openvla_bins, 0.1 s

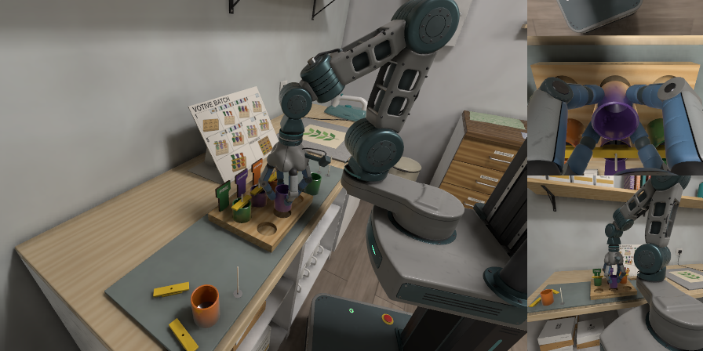R 59 50 720, -5 85 52, -98 7 -21, 46, tips 0 -31 157, 31 0 157, 0 34 157, -34 0 158. Camera 520, 5 -85 -52

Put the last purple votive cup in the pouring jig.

128 128 128 128 128 128 49 128 128 128 128 128 128 128 128 128 128 128 128
